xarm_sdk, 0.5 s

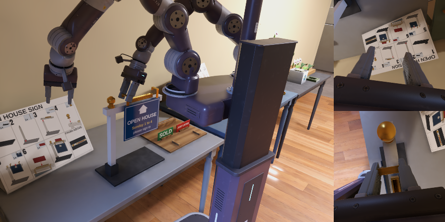R 250 314 355, -6 44 -90, 99 15 1, 36. L 230 576 405, 41 2 -91, 28 95 14, 56. Base. Camera -633 802 746, 71 -57 -40, -60 -80 6
right.set_servo_cartesian([249.6, 314.3, 355.3, 179.4, -26.1, 98.6])
right.set_gripper_position(322)
left.set_servo_cartesian([230.5, 576.4, 404.9, 171.0, 22.5, 160.0])
left.set_gripper_position(503)
base.move(0.0, 0.0, 0.0)

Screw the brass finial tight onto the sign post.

right.set_servo_cartesian([256.7, 314.3, 328.1, 179.4, -26.0, 98.5])
right.set_gripper_position(229)
left.set_servo_cartesian([230.7, 576.1, 405.0, 171.0, 22.5, 160.0])
base.move(0.0, -0.1, 0.0)
